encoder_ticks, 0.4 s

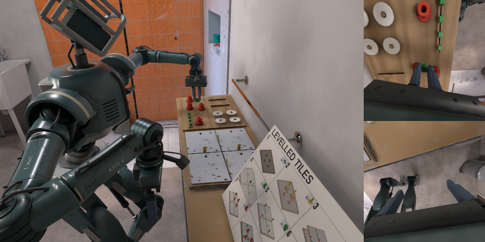R joints 65 75 -59 134 90 -100 48, 319 -286 129, -1 0 -100, 16 -99 0, 110. L joints 76 93 -78 105 90 -86 -82, 356 497 99, 1 0 -100, -100 7 -1, 16. Torso joints 365. Base. Camera 494 -786 635, -16 87 -46, 99 15 -5
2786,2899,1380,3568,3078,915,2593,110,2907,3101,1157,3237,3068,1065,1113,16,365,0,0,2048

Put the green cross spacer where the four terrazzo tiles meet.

2779,2901,1376,3568,3069,923,2591,110,2949,2965,1122,3303,3047,1046,1359,9,369,0,0,2048
